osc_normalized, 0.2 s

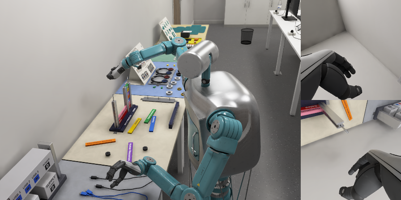R 523 -543 379, 56 -80 -24, 62 59 -52, 22, tips 15 21 124, 15 72 125, 6 44 74. L 542 236 220, 70 70 -17, -13 -12 -98, 32, tips 14 -23 125, 21 -70 125, 4 -70 125. Base. Camera 445 1057 1005, -9 -88 -47, -99 13 -6

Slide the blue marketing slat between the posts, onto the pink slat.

[-0.128, -0.033, -0.060, 0.150, -0.019, -0.156, 0.54, 0.000, 0.000, 0.000, 0.000, 0.000, 0.000, 0.000, 0.000, 0.000, 0.000, 0.000, 0.000, 0.000, 0.000, 0.000, 0.33, 0.000, 0.000, 0.000, 0.000, 0.000, 0.000, 0.000, 0.000, 0.000, 0.000, 0.000, 0.000]
